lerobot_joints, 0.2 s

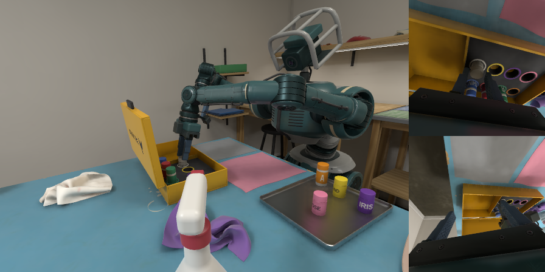R joints 125 56 -98 114 -81 76 -145, 466 -185 167, 46 21 -86, -43 90 0, 100. L joints 109 3 -105 61 -80 79 -119, 587 -6 64, 27 2 -96, -7 100 0, 35. Torso joints 259. Base. Camera 792 668 338, -38 -88 -29, -91 41 -6
{"right_j1.pos": 124.7, "right_j2.pos": 55.6, "right_j3.pos": -97.9, "right_j4.pos": 114.3, "right_j5.pos": -80.7, "right_j6.pos": 76.0, "right_j7.pos": -145.0, "right_grip.pos": 91, "left_j1.pos": 109.2, "left_j2.pos": 3.0, "left_j3.pos": -105.4, "left_j4.pos": 61.5, "left_j5.pos": -80.1, "left_j6.pos": 79.4, "left_j7.pos": -119.3, "left_grip.pos": 32, "t1.pos": 259.5, "forward.pos": 0.0, "left.pos": 0.0, "turn_left.pos": 0.0}

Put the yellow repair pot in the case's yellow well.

{"right_j1.pos": 124.7, "right_j2.pos": 55.6, "right_j3.pos": -97.9, "right_j4.pos": 114.3, "right_j5.pos": -80.7, "right_j6.pos": 76.0, "right_j7.pos": -145.0, "right_grip.pos": 91, "left_j1.pos": 111.4, "left_j2.pos": 3.4, "left_j3.pos": -104.0, "left_j4.pos": 60.9, "left_j5.pos": -78.9, "left_j6.pos": 82.0, "left_j7.pos": -120.4, "left_grip.pos": 32, "t1.pos": 259.5, "forward.pos": 0.0, "left.pos": 0.0, "turn_left.pos": 0.0}
